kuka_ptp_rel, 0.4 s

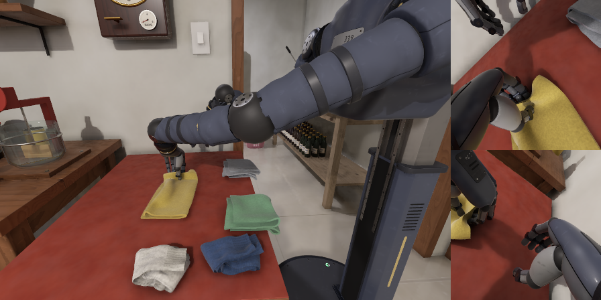R joints 15 34 -21 118 17 -86 38, 509 -250 894, 0 0 -100, 99 -14 0, 42, tips 15 18 124, 21 75 125, 4 75 125, -12 76 122, -28 77 110. L joints 61 -6 -72 38 87 -58 -60, 575 -121 815, 1 3 -100, 2 100 3, 10, tips 16 -39 121, 21 -64 124, 4 -65 124, -13 -64 121, -28 -66 109. Torso joints 734. Base. Camera 417 548 1161, -1 -94 -35, -100 2 -3

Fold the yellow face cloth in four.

R: PTP_REL {A1 0.04, A2 -0.02, A3 -0.02, A4 -0.05, A5 -0.01, A6 0.00, A7 -0.01}
R: GRIP(42.1)
L: PTP_REL {A1 -0.06, A2 0.47, A3 0.14, A4 0.35, A5 0.03, A6 -0.16, A7 -0.15}
L: GRIP(0.0)
L: SET_thumb({thumb_x 0.7, thumb_y -3.2, thumb_z -0.8})
L: SET_index({index_x 0.2, index_y 3.3, index_z -1.3})
L: SET_middle({middle_x -0.1, middle_y 2.5, middle_z -0.6})
L: SET_ring({ring_x 0.0, ring_y 3.3, ring_z 0.1})
L: SET_little({little_x 0.9, little_y 2.8, little_z 0.0})
